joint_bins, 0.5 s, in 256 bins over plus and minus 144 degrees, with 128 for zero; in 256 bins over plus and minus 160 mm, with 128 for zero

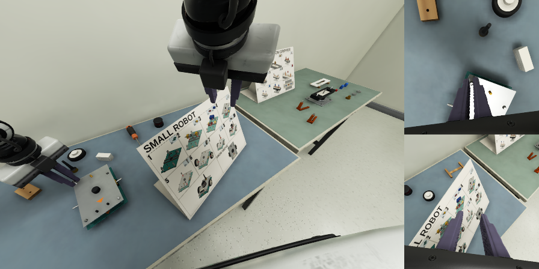R joints 136 24 -97 115 -78 100 116, 416 -122 1203, 50 -29 -82, -51 -86 0, 36. L joints 93 70 -102 103 -93 78 93, 449 386 921, 6 1 -100, 87 -49 5, 8. Torso joints 400. Base. Camera 149 -16 1371, 68 -14 -72, -20 -98 0

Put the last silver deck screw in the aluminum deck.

128 128 128 128 128 128 128 72 127 128 128 128 127 127 128 0 128 128 128 128
